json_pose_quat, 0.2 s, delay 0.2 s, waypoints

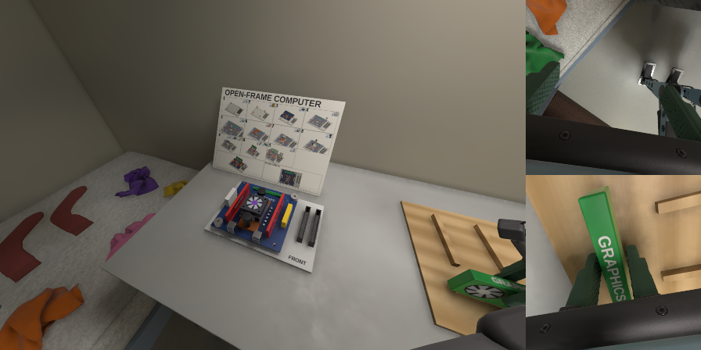R 245 -485 65, 0 0 -100, 86 -51 0, 29. L 358 460 103, -1 0 -100, 0 -100 0, 110. Base. Camera 220 -14 443, 74 -13 -66, -17 -99 0
{"right": {"position": [0.245, -0.485, 0.065], "rotation": [0.002, -0.869, -0.495, 0.000], "gripper": 0.029}, "left": {"position": [0.358, 0.460, 0.103], "rotation": [0.002, 1.000, 0.000, -0.003], "gripper": 0.110}, "base": [0.000, 0.000, 0.000]}

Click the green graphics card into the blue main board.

{"right": {"rotation": [0.002, -0.867, -0.499, -0.002], "gripper": 0.011}, "left": {"rotation": [0.000, 1.000, 0.000, 0.000]}}
